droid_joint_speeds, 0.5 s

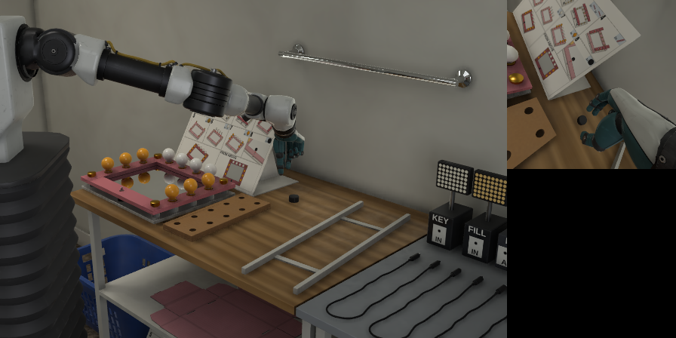R joints -14 75 74 83 -35 -5, 373 -680 118, 0 1 -100, 97 -23 -1, 40, tips 14 19 124, 24 75 126, 6 74 126, -10 40 66, -21 39 60. Torso joints 398. Base. Camera -1496 -664 779, 94 3 -34, 3 -100 -1

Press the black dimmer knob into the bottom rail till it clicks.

[0.71, -0.58, -0.37, -1.29, -0.41, 0.95, 0.58, 0.000, 0.000, 0.000, 0.000, 0.000, 0.000, 0.000, 0.000, 0.000, 0.000, 0.000, 0.000, 0.000, 0.000, 0.000, 0.000, 0.000, 0.000, 0.000]
